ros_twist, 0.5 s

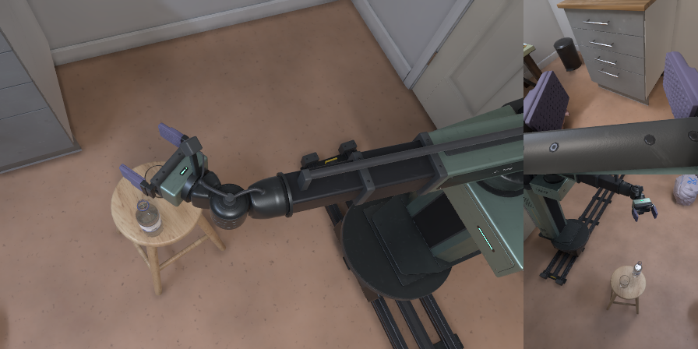R 782 -232 1037, 56 -83 -1, -83 -56 0, 94. Camera 786 153 1730, -24 -35 -90, -92 38 10

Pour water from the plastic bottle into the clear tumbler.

twist: {linear: {x: 0.000, y: 0.000, z: -0.095}, angular: {x: 0.00, y: 0.00, z: 0.00}}
gripper: {position: 0.094}
